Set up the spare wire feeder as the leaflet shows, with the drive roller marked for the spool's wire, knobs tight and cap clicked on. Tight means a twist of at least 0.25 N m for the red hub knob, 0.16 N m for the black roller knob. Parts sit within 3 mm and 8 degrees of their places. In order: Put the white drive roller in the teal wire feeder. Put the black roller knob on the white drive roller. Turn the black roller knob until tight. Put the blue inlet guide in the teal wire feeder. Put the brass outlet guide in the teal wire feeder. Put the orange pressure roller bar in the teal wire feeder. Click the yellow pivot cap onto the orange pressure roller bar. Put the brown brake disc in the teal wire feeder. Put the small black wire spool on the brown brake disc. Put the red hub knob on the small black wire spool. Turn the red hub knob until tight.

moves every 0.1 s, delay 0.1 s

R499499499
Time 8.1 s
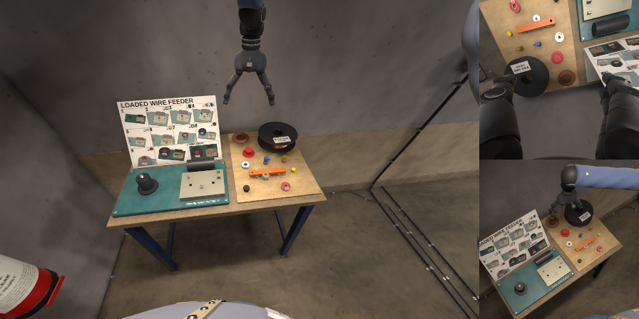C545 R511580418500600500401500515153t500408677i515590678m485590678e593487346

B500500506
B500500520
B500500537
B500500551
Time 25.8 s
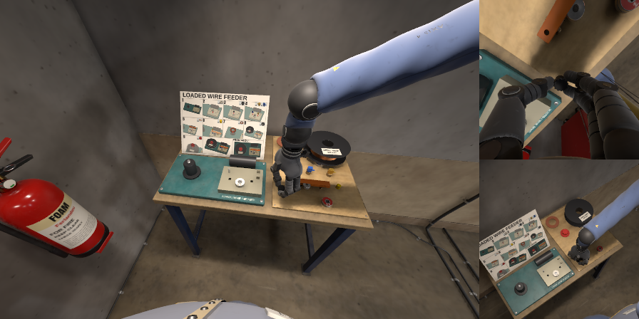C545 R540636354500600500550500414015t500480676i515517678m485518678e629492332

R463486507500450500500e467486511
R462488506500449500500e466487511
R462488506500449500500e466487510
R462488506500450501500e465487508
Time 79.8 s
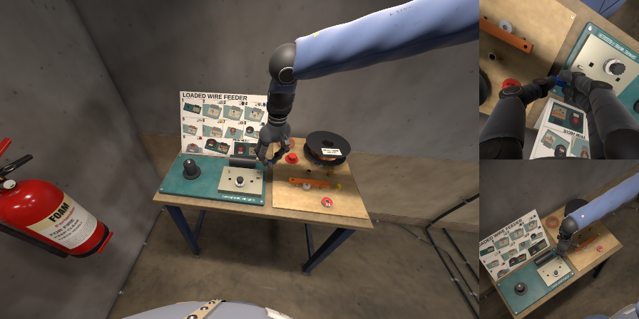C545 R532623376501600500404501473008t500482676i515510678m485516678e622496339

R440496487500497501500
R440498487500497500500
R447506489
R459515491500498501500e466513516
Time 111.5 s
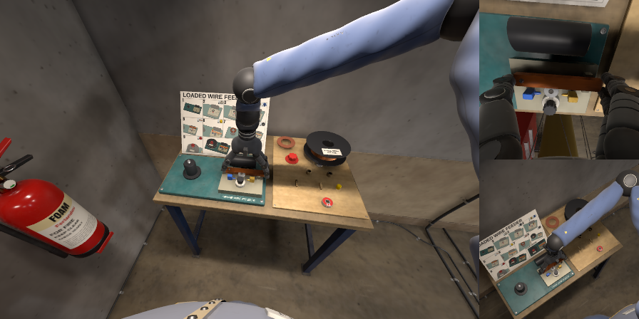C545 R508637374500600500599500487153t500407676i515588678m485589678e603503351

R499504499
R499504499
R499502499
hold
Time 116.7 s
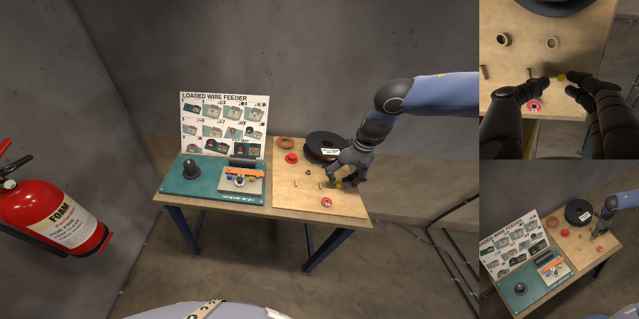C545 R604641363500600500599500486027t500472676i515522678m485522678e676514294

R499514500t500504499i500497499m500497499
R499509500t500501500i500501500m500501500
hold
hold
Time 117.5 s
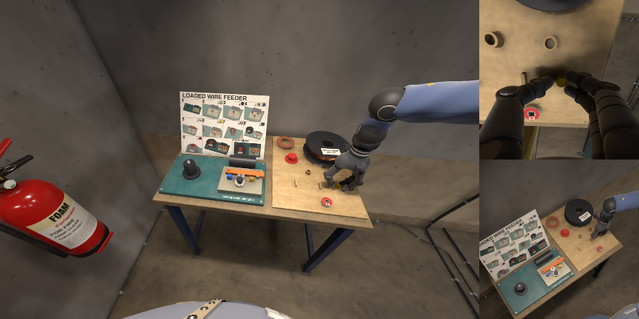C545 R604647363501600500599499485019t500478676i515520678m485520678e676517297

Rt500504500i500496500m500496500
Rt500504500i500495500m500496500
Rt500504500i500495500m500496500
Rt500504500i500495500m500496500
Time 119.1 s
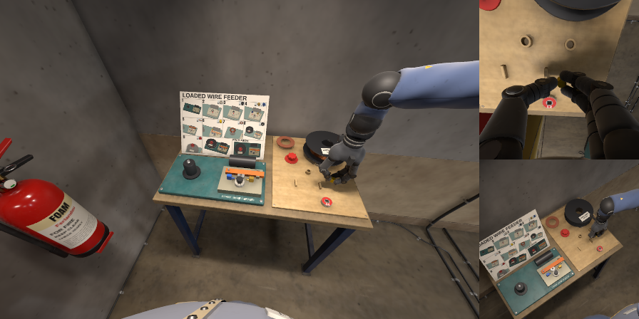C545 R591636364501600500599499485004t500486676i515510677m485514678e671511301

R438492507e464490541
R438492506e462493540
R439492506t500506498i500496499m500493498e462493537
R439492507t500507497m500492497e459494536
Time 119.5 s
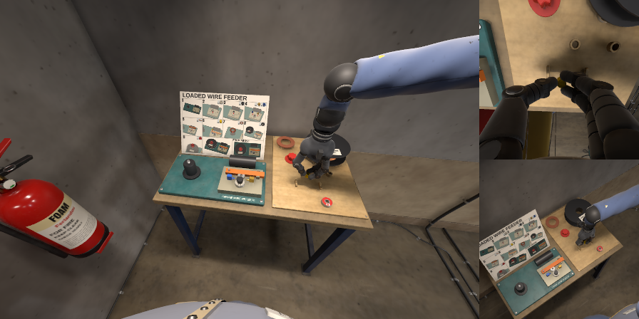C545 R569633367501600500599499485004t500486676i515510677m485514678e654505318

R438491507e456495535
R438491507t500508497i500495498e455496533
R439492507m500492497e455497530
R438492507e454497528
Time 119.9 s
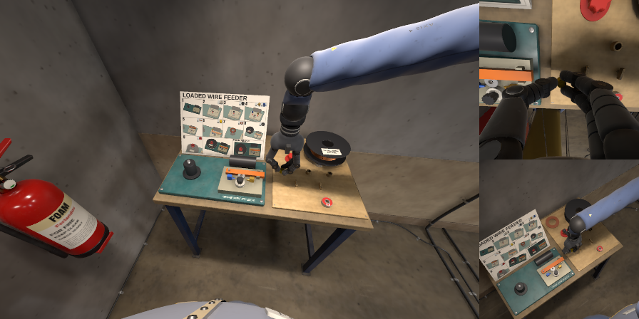C545 R540629371501600500599499485003t500486676i515510678m485514678e634501334

R438492506e452498526
R438492507e452498524
R438492506e450500522
R440492506e450499519
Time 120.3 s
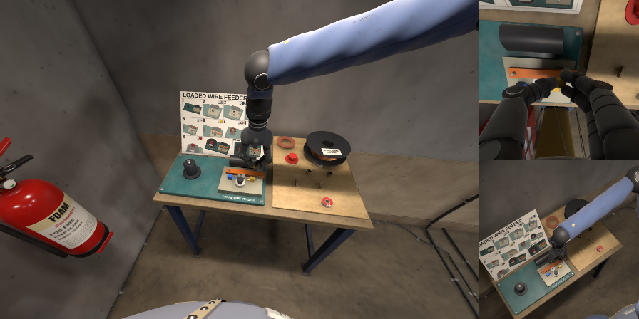C545 R517627373501600500599499485003t500486676i515510678m485514678e612499346

R445496506
R452501505
R469508503
R485511501
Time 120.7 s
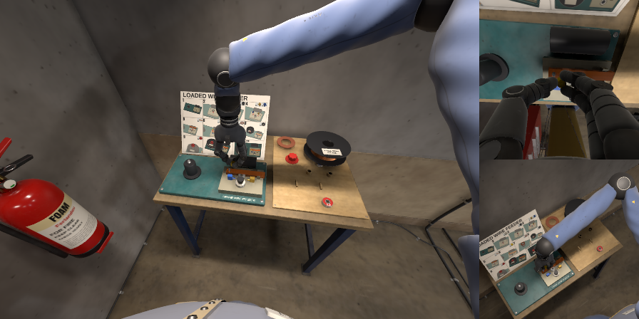C545 R492626376501600499599499485003t500486676i515510678m485514678e591499353

R496509500501499501500
R498505499
hold
hold
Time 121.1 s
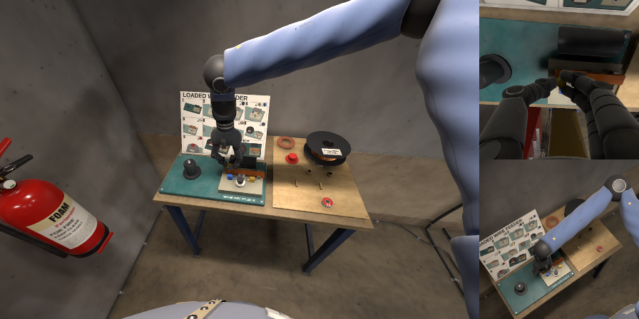C545 R490629377500600500599500486003t500486676i515510678m485514678e587502355

hold
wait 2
R499500499
R499501499501500498500
R498502499502500497500
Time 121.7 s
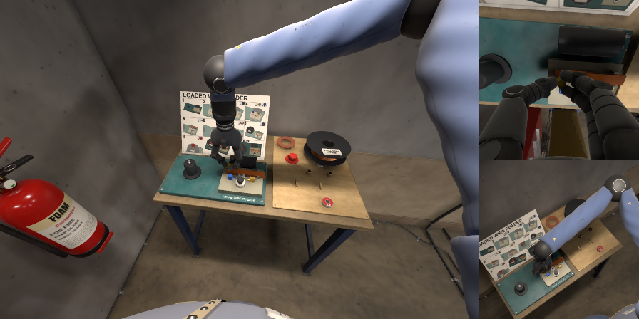C545 R490630377500600500599500486003t500486676i515510678m485514678e587503355

R498502499502500496500
R499503499
R499504500
R499505500
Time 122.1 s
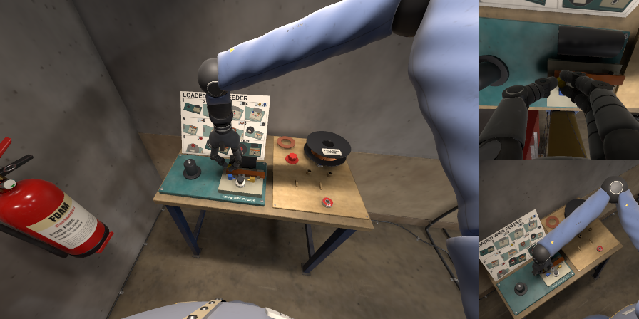C545 R490631377505600502599496486003t500486676i515510678m485514678e583502356

R499505499
R499505499
R499505499
R499505499
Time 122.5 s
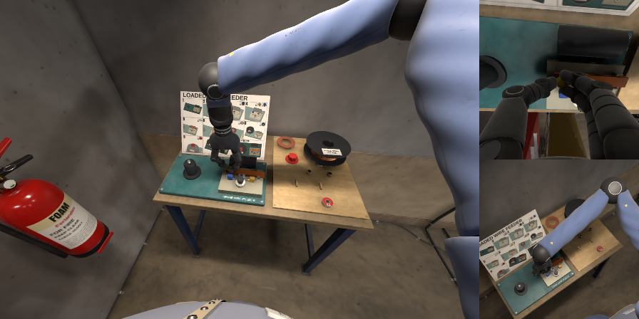C545 R490633377505600502599496486003t500486676i515510678m485513678e583504356

R499504499
R499505499
R499506499
R499506499
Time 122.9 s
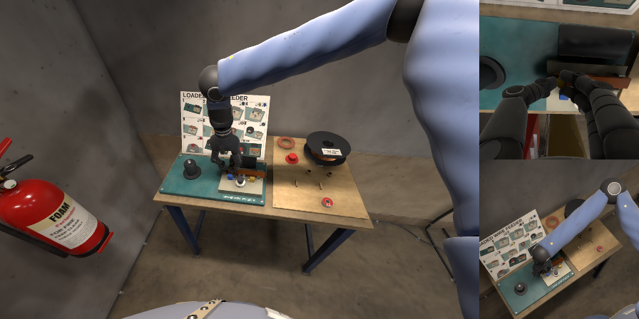C545 R490635377505600503599496486003t500486676i515510677m485513677e583505357

R499506499
R499507499
R499508499
R499499499
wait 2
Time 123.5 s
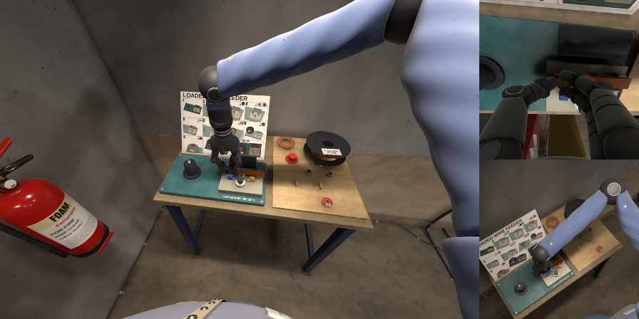C545 R490635377505600502599495486002t500486676i515509677m485512676e582505357

Ri500494498m500493498
hold
hold
R499499499
hold
hold
hold
R499499499
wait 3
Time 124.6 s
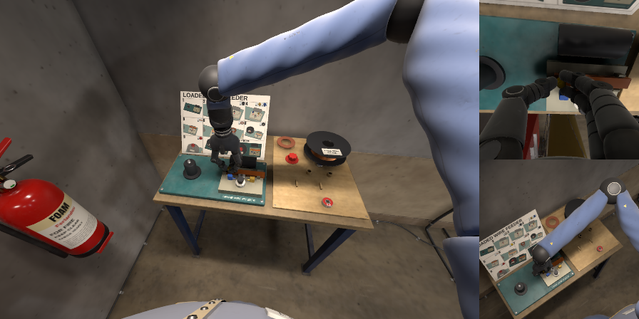C545 R490635377505600502599496486005t500485676i515510677m485513677e583505357

Rt500507497i500496498m500494498
Rt500503499i500498499m500498499
Rt500499500i500501500m500501500
Rt500498500i500502500m500502500
Rt500497500i500503500m500503500
Rt500496500i500504500m500504500
Rt500494500i500511501m500508501
Ri500512501m500509501
Ri500508500m500504500
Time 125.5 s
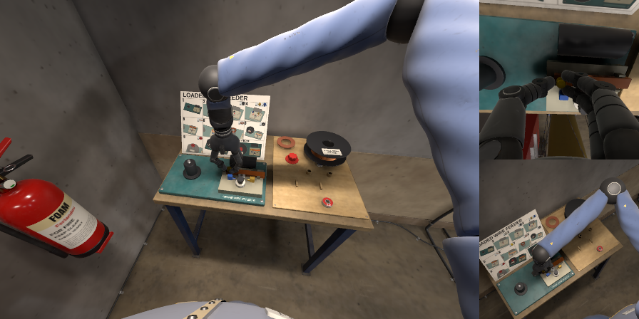C545 R490635377505600502599496486012t500481676i515513677m485517677e583505357

Ri500502500m500501500
hold
hold
R499491499
R500482500501501500500t500497500i500502500m500502500
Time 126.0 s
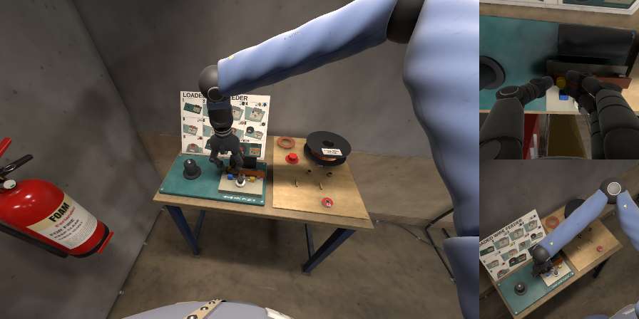C545 R490635377505600502599496486022t500477676i515522678m485522678e583505357

R506474501501507500500
R515473502500514500500t500495500i500504500m500504500
R533479506500523501500t500494500i500506500m500506500e532487487
R549490510501531501500t500496500i500504500m500504500e541484482
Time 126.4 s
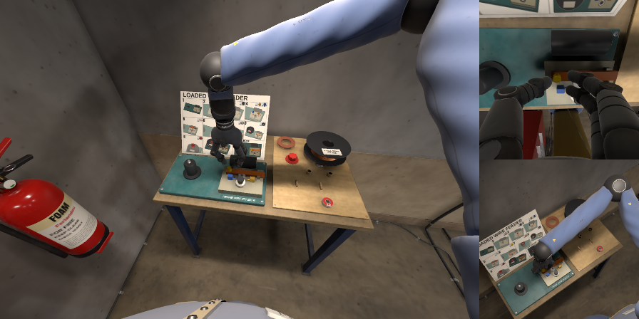C545 R493626377505600503597496476028t500474676i515524678m485524678e588500354

R557498512501535501500t500492500i500509500m500509500e548495483
R558502512500536501500t500496500i500505500m500504500e552508485
R558504514500536501500t500490500i500511500m500511500e552514485
R557504518501536501500t500496500i500504500m500504500e548516485
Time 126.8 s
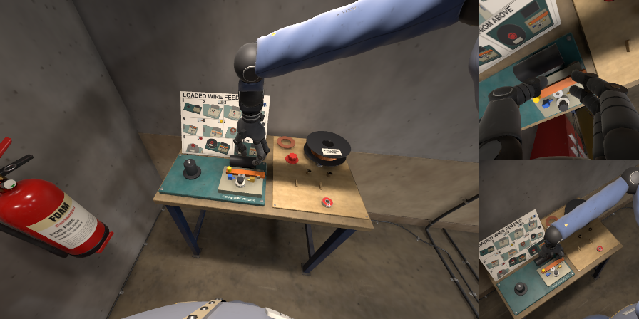C545 R516624382503600502574499433044t500466676i515532678m485532678e608497347

R554503525501536501500t500489500i500510500m500511500e541516486
R550504531500536500500t500496500i500504500m500504500e533516489
R544504538500536500500t500489500i500511500m500511500e523517494
R538504544501536500500t500497500i500504500m500504500e514518499
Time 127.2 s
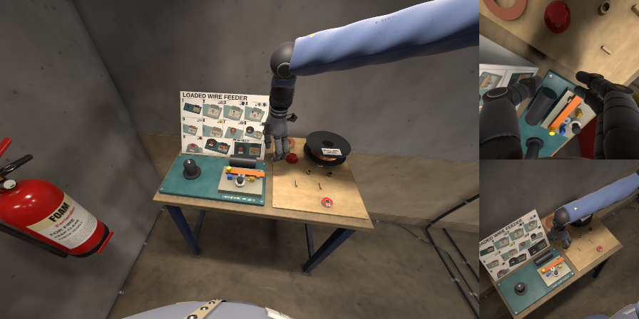C545 R537626391502600501535500406060t500458677i515540678m485540678e626503340

R532504550501536500500t500490500i500511500m500510500e503517505
R525504553500536500500t500496500i500504500m500504500e489506509
R522505555501536500500t500489500i500511500m500511500e481504513
R519506553501535500500t500496500i500503500m500504500e482513515
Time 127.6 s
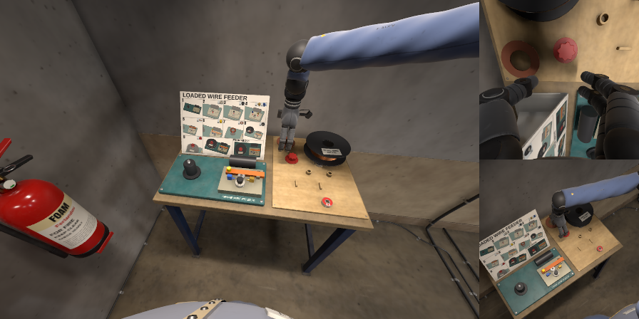C545 R554629414500600499474499403079t500449677i515550678m485550678e627509341

R516514542501530500500t500490500i500510500m500510500e487523515
R511520530501524500500t500489500i500511500m500511500
R505520517502514499500
R500516506
